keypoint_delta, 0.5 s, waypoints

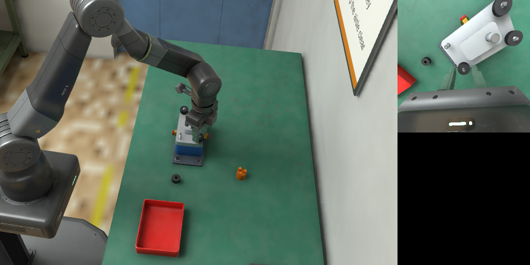R 69 1065 933, 0 100 0, 55 0 83, 35. Base. Camera 1175, 5 75 66, 100 -6 0

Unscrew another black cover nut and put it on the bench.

R500494500475500552523500449 B500500500
